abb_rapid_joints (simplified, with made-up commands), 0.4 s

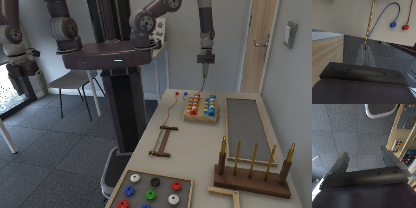R joints 17 1 39 118 0 23 -17, 315 -266 204, 0 0 -100, 0 100 0, 94. L joints 114 62 -14 123 30 20 23, -38 505 80, 21 -6 -97, -24 -97 1, 3. Torso joints 780. Base. Camera 1039 290 519, -87 -6 -49, -3 100 -8
T_ROB_R: MoveAbsJ [17.0,0.8,38.6,117.5,0.2,23.2,-17.1], v10, fine, tool0;
T_ROB_R: g_MoveTo 94.0;
T_ROB_L: MoveAbsJ [113.9,61.6,-13.8,122.7,29.8,20.2,23.1], v10, fine, tool0;
T_ROB_L: g_MoveTo 2.8;
Set_torso [779.7];
Set_base [0.0,0.0,0.0];

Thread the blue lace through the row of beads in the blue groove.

T_ROB_R: MoveAbsJ [17.0,0.8,38.6,117.5,0.1,23.2,-17.0], v10, fine, tool0;
T_ROB_L: MoveAbsJ [115.0,70.2,-16.1,105.1,19.1,30.4,33.6], v200, fine, tool0;
T_ROB_L: g_MoveTo 0.0;
